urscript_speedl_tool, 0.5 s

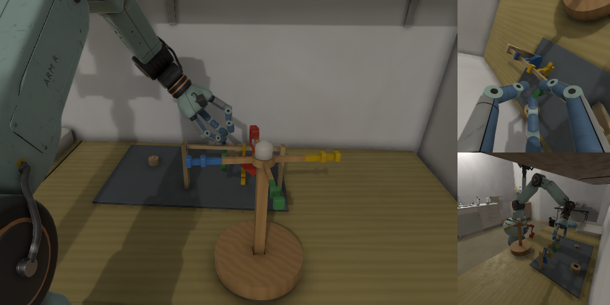R -10 375 763, 67 74 -5, -74 67 5, 19, tips 0 -17 145, 16 8 146, -16 7 146. Base. Camera 550, 0 50 87, 100 0 0

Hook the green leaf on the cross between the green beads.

speedl(in_tool([-0.104, -0.060, -0.071, 0.00, 0.00, 0.00]), a=5)
rq_move(247)
set_thumb([0.000, 0.000, 0.000])
set_index([0.000, 0.000, 0.000])
set_middle([0.000, 0.000, 0.000])
set_base([0.000, 0.000, 0.000])
